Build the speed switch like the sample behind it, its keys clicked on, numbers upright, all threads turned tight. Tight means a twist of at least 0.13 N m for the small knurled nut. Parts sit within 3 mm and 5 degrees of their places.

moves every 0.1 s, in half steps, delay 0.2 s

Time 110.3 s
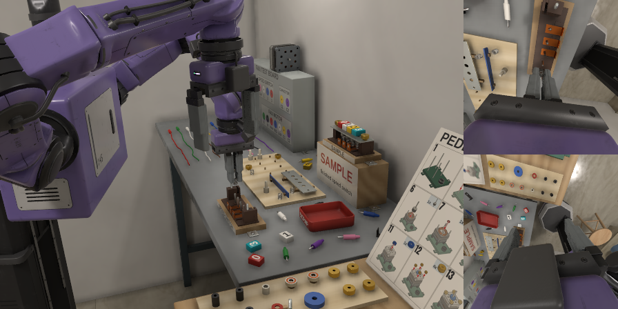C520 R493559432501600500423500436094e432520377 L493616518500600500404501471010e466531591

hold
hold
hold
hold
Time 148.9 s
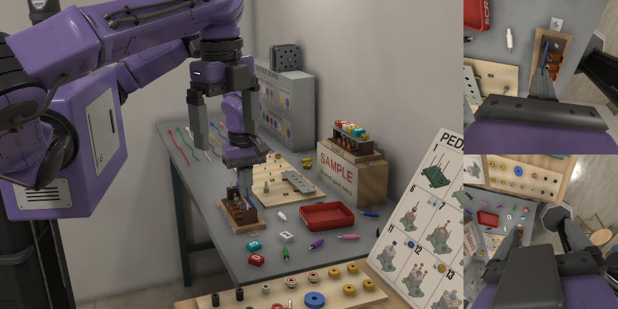C520 R494559432501600500423500436094e432520377 L500620507500600500404500471002e472532579

hold
hold
hold
L501500498500500500511
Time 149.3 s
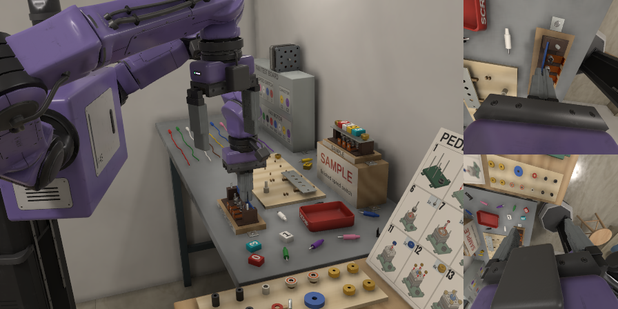C520 R494559432501600500423500436094e432520377 L500623507500600500404500471002e473534579

hold
hold
hold
L500496500
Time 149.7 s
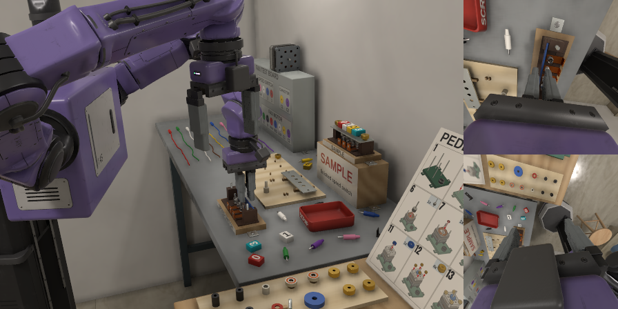C520 R494559432501600500423500436094e432520377 L500623507500600500404500471013e473534579

L500478500
L498458506
L497448534
L495450571
L494464604
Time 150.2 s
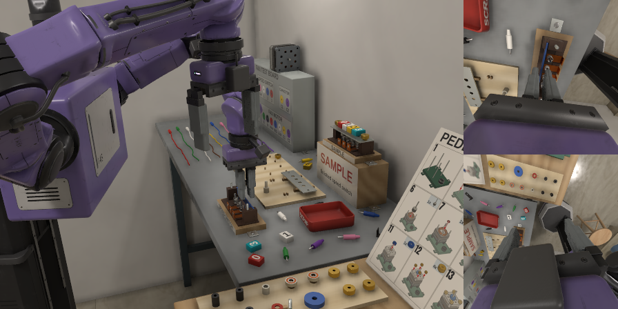C520 R494559432501600500423500436094e432520377 L500620507500600500404500471013e472532579

L494478621500500500500
L492492626
L492498628
L492500628
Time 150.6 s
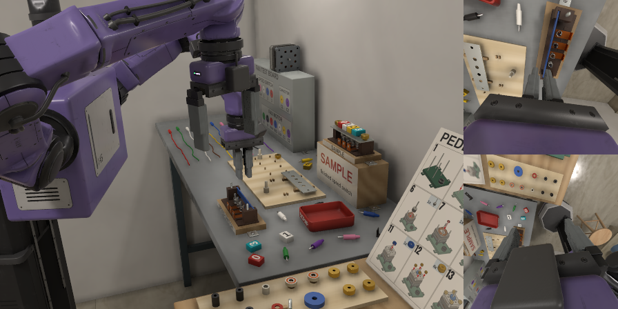C520 R494559432501600500423500436094e432520377 L499613522500600500404500471013e464529593

L492500628
L492502628
L494502629
L494502629
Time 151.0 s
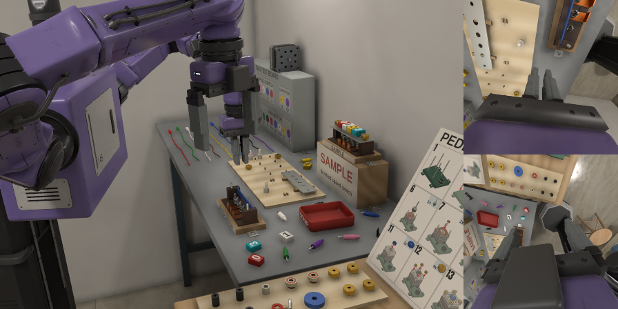C520 R494559432501600500423500436094e432520377 L497612544500600499404500471013e450532609

L493500631
L493502631
L494504629
L493510625e424596537
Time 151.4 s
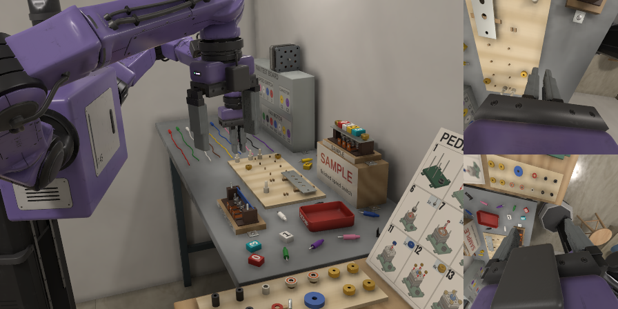C520 R494559432501600500423500436094e432520377 L496612566500600499404500471013e435540621

L493518618e434606528
L493530595
L496536569
L498528539
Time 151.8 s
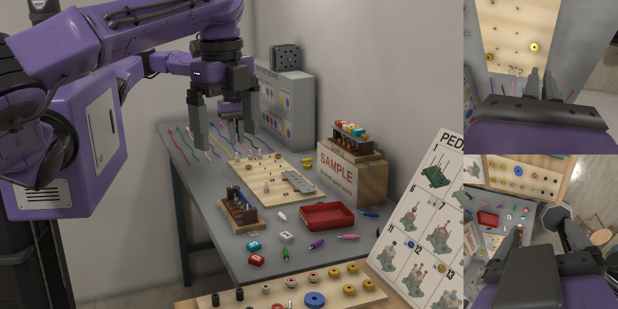C520 R493559432501600500423500436094e432520377 L495613587500600499404500471013e421556628

hold
hold
hold
hold
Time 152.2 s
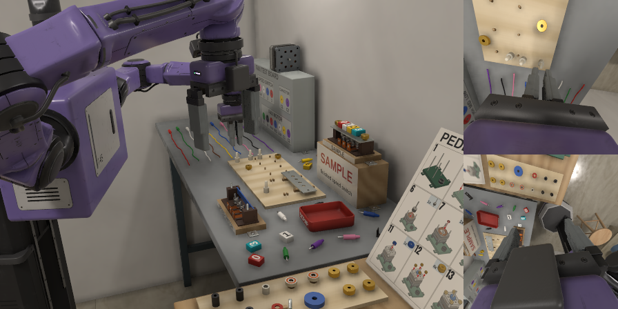C520 R494559432501600500423500436094e432520377 L494618596500600499404500471013e417564628

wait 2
L498520499500500500507
L498540499
L498552499
L500546500
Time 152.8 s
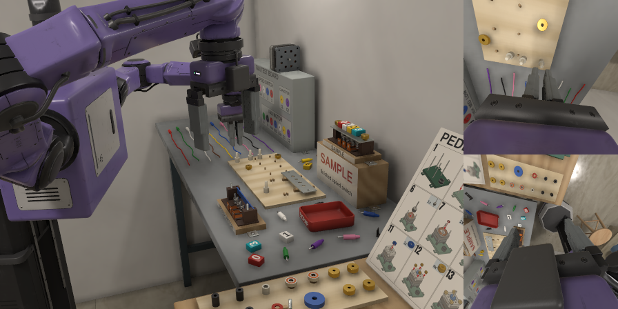C520 R494559432501600500423500436094e432520377 L494619596500600500404500471015e417564628

L500528500
hold
hold
hold
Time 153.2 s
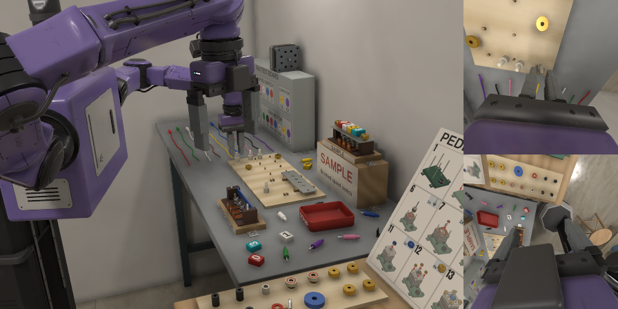C520 R494559432501600500423500436094e432520377 L494627596500600500404500471020e417563628

hold
L500500500500500500480
hold
hold
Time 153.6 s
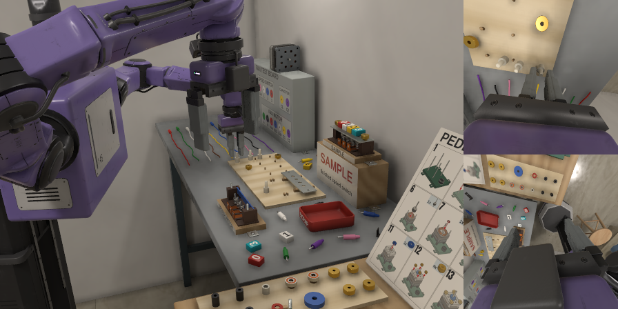C520 R494559432501600500423500436094e432520377 L494627596500600500404500471020e417564628

hold
L500480500
L500448500
L500416484
L499402458
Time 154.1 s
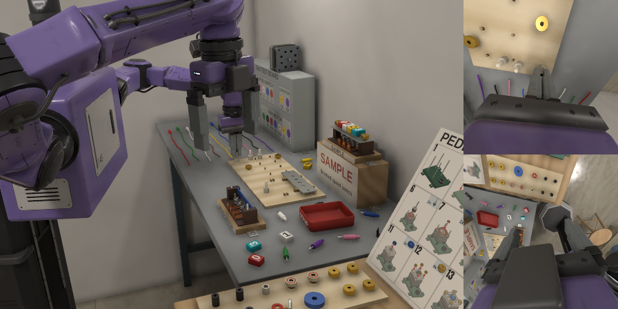C520 R494559432501600500423500436094e432520377 L494627596500600500404500471006e417564628

L498410423
L498436392
L498466371
L497488360e574412466
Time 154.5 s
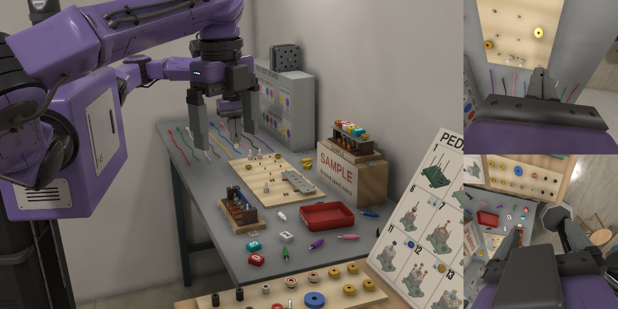C520 R493559432501600500423500436094e432520377 L494612591500600500404500471006e419558628

L495498358
L496500356
L496500356
L496502356
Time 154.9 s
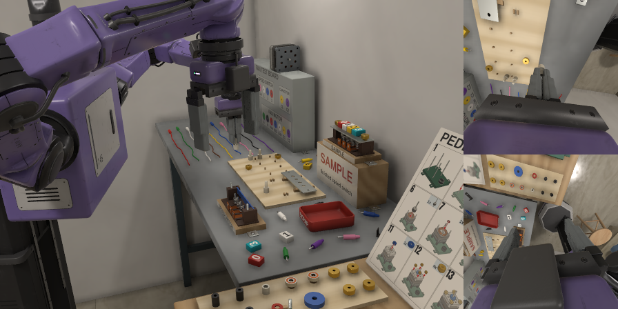C520 R494559432501600500423500436094e432520377 L494607568500600501404500471006e432542623

L494504355
L496506356
L497514360
L496528370
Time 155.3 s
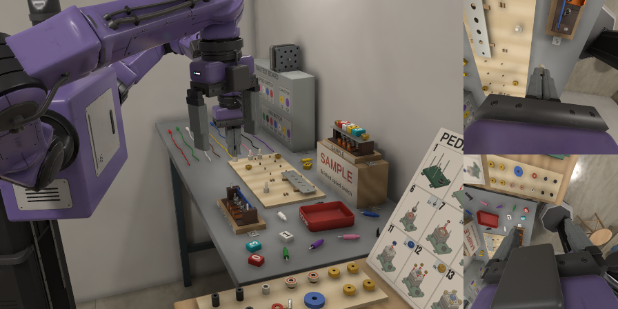C520 R494559432501600500423500436094e432520378 L493607543500600501404500471006e448532610

L496540399
L499546442
L500538477
L501524496
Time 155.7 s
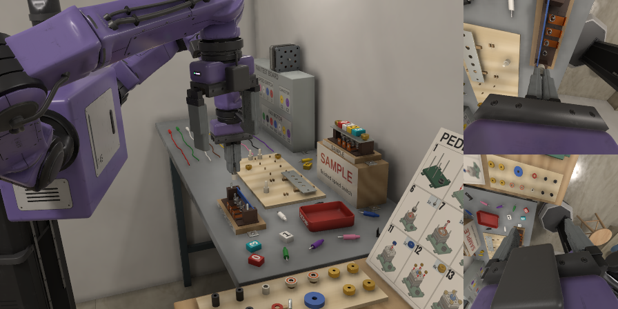C520 R494559432501600500423500436094e432520377 L493611521499600501404500471006e463529594

hold
hold
hold
hold
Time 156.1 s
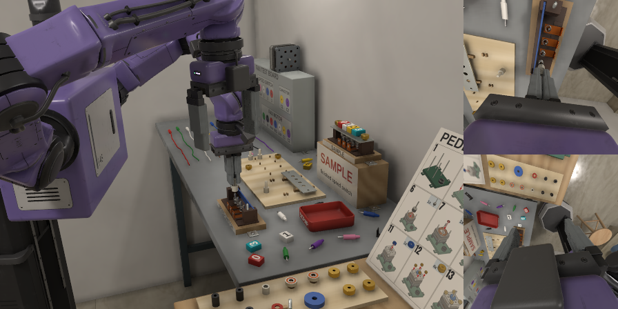C520 R494559432501600500423500436094e432520377 L493616518500600500404500471006e466531592

hold
hold
hold
hold
